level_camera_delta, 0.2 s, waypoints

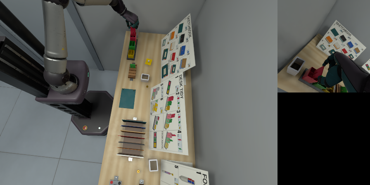R -32 711 794, 2 100 1, 99 -2 -11, 22, tips 14 21 125, 15 71 126, 7 44 67, -10 42 59, -21 41 53. Base. Camera 881, 1 93 36, 100 -1 0

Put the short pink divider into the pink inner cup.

R500515500500500500485t501504499i501496499m500500502r500499503l500500501 B500500500
